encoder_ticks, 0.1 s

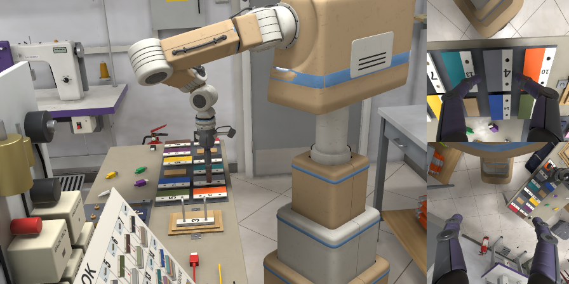R joints 150 -16 -129 51 63 106 -157, 283 30 528, 0 0 -100, 0 100 0, 126, tips 0 -74 146, 0 74 147. L joints 68 74 -107 138 -67 -32 114, 169 370 41, 0 0 -100, -82 58 0, 61, tips 0 39 146, 0 -38 146. Torso joints 612. Base. Camera -804 1058 623, 75 -55 -38, -61 -79 -6
3751,1864,578,2628,2761,3252,262,126,0,-74,146,0,74,147,2824,2886,834,3622,1282,1683,3343,61,0,39,146,0,-38,146,612,0,0,2048

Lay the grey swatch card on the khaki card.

3750,1863,578,2627,2760,3252,261,126,0,-74,146,0,74,147,2818,2887,833,3615,1292,1680,3332,61,0,39,146,0,-39,146,612,0,0,2048
